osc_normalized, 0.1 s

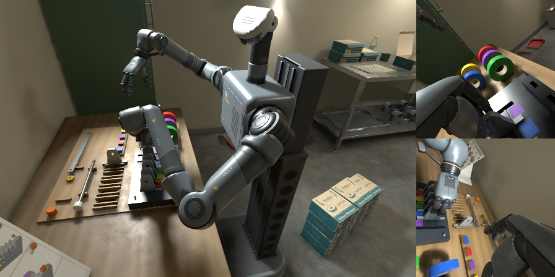R 463 -303 262, 0 0 -100, 75 66 0, 96, tips 17 -13 122, 29 106 123, 6 107 125, -13 41 67. L 445 -75 110, -2 -4 -100, 7 100 -4, 9, tips 16 -34 124, 25 -59 125, 6 -59 125, -13 -42 56. Base. Camera 394 718 673, -20 -80 -56, -97 23 2

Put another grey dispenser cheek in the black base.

[0.000, 0.000, 0.000, 0.000, 0.000, 0.000, -1.00, 0.000, 0.000, 0.000, 0.000, 0.000, 0.000, 0.000, 0.000, 0.000, 0.000, 0.000, 0.000, 0.108, -0.024, 0.027, 0.000, 0.000, 0.000, 0.61, 0.000, 0.033, 0.000, 0.007, -0.038, 0.001, 0.000, -0.037, 0.001, -0.001, 0.007, 0.013, 0.000, 0.000, 0.000]
